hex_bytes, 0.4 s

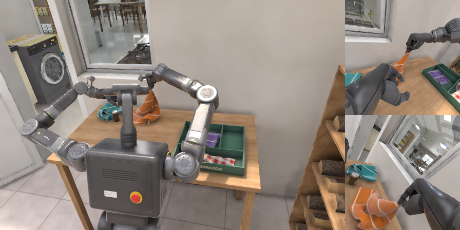R -169 612 1280, -12 95 28, -40 -31 86, 0, tips 8 51 119, 18 43 122, 7 45 63, -10 43 56, -22 42 51. L -331 634 1156, 68 64 -36, -47 0 -88, 17, tips 15 -24 125, 15 -70 125, 6 -43 75, -10 -40 66, -22 -39 60. Base. Camera 1605, -3 53 85, 100 6 0

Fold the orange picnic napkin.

7D077F5477F17B9919FFF7FC80980F800800800800800800800800800800800800800800800800800800D2A800800800800800800800800800800800800800800800800800800
